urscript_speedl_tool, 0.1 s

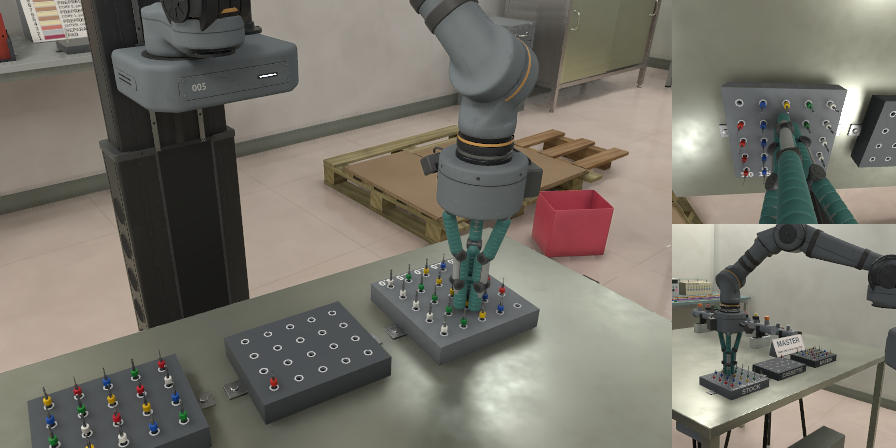R 166 442 640, 0 100 1, -29 1 -96, 6. Camera 484, -1 46 89, 100 1 0

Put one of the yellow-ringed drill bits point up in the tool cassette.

speedl(in_tool([0.000, 0.000, -0.035, 0.00, 0.00, 0.00]), a=5)
rq_move(255)
